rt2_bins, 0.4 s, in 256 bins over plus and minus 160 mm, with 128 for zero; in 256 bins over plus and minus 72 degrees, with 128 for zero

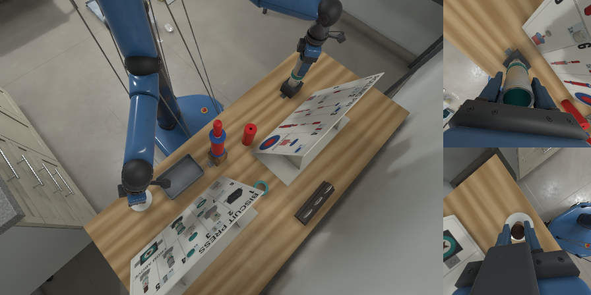R 135 -589 72, -30 -23 -93, -60 80 0, 30. L 555 71 156, 0 0 -100, 18 -98 0, 60. Base. Camera 444 -614 842, -10 35 -93, 95 32 2

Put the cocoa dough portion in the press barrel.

0 148 136 154 131 126 133 176 125 129 167 124 122 128 93 128 128 128
